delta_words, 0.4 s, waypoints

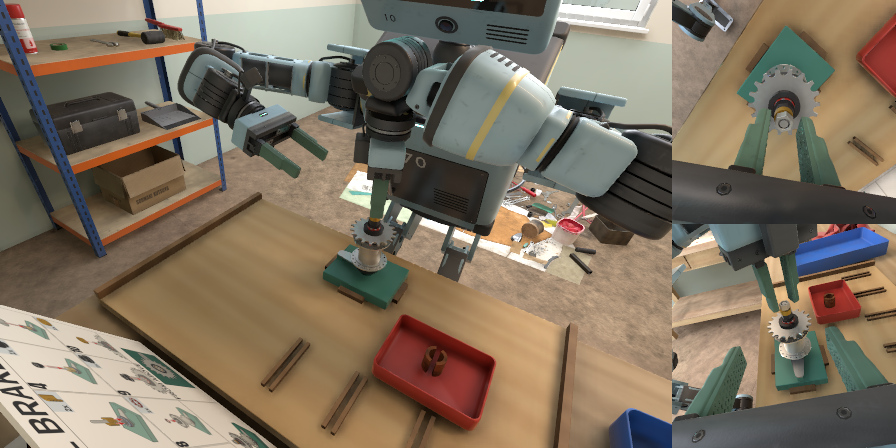R -31 276 562, 81 34 -48, -51 -1 -86, 74. L 87 311 490, 1 100 0, -10 1 -99, 25. Base. Camera 495, 4 59 81, 100 -6 0

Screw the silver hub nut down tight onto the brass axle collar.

R tipaway 0 L down 1 ccw 43 B500500500
